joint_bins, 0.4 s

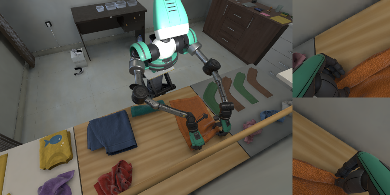R joints 87 32 -94 75 43 -53 73, 685 -137 835, 11 7 -99, 98 -17 10, 0, tips 15 39 125, 22 51 126, 6 50 127, -13 47 122, -28 49 109. L joints 82 9 -75 45 59 -66 43, 678 50 830, -24 -11 -97, -97 -6 24, 30, tips 15 -25 124, 21 -69 125, 4 -69 125, -13 -70 122, -27 -72 109. Torso joints 228. Base. Camera 767 -583 1738, -52 31 -80, 51 86 1

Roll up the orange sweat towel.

128 128 128 128 128 128 128 0 128 128 128 128 128 128 128 128 128 128 128 128 128 128 128 127 130 128 132 127 128 130 54 128 124 128 128 131 128 128 132 128 128 133 128 128 132 128 128 128 128 128
